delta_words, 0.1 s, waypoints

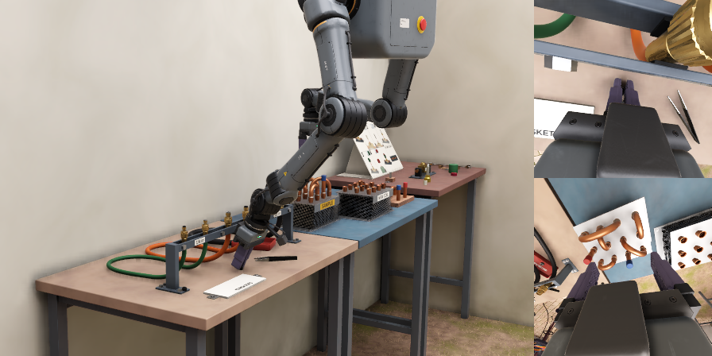R 168 338 2648, 0 100 0, 63 0 77, 94. L -76 572 2009, -37 90 22, 51 0 86, 9. Base. Camera 592, 0 16 99, 100 -1 0

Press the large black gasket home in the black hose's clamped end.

R right 0 L right 25 up 36 away 35 close 9 B500500500
